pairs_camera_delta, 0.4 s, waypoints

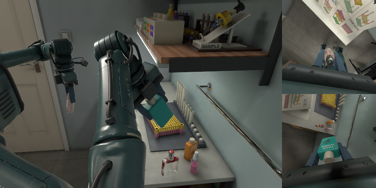R 41 36 498, 46 59 66, 67 -72 18, 56. L -292 17 746, 0 90 44, 59 35 -72, 29. Base. Camera 670, 0 -90 -44

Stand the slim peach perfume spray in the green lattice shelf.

R: position x=-1 y=-1 z=+0 rotation rx=+0.0 ry=+0.0 rz=-0.1 grip=-6 | L: position x=+0 y=+0 z=+0 rotation rx=-0.1 ry=+0.0 rz=+0.0 grip=-3 | base forward=+5 left=+42 turn_left=-5.0
